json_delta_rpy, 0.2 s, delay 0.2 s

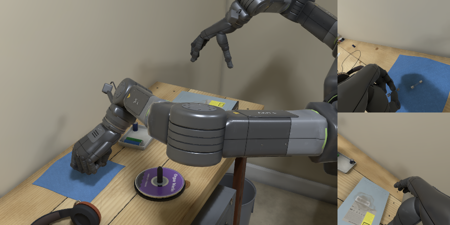R 479 -108 179, 0 0 -100, 100 0 0, 96, tips 15 -12 123, 21 106 124, 4 106 125, -13 107 122, -28 104 102. L 597 353 27, 8 -6 -99, -52 -85 1, 0, tips 18 -37 106, 19 -53 108, 6 -44 64, -10 -42 57, -22 -41 52. Camera 29 1051 664, 40 -79 -47, -89 -46 1

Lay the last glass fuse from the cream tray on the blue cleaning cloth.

{"left": {"position": {"x": -0.1, "y": -0.3, "z": -7.4}}}
